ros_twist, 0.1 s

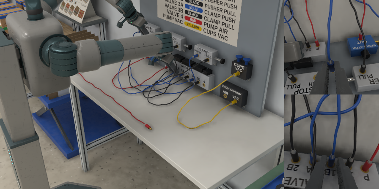R 793 67 68, 58 6 -81, -10 100 1, 25. L 703 201 251, 57 6 -82, -10 100 0, 14. Base. Camera -260 -1380 979, 43 75 -51, 86 -51 -3

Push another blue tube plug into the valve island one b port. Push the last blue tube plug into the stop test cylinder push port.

right_twist: {linear: {x: -0.136, y: -0.022, z: 0.144}, angular: {x: 0.00, y: -0.03, z: 0.01}}
right_gripper: {position: 0.030}
left_twist: {linear: {x: 0.000, y: 0.000, z: 0.000}, angular: {x: 0.00, y: 0.00, z: 0.00}}
left_gripper: {position: 0.000}
cmd_vel: {linear: {x: 0.000, y: 0.000}, angular: {z: 0.00}}
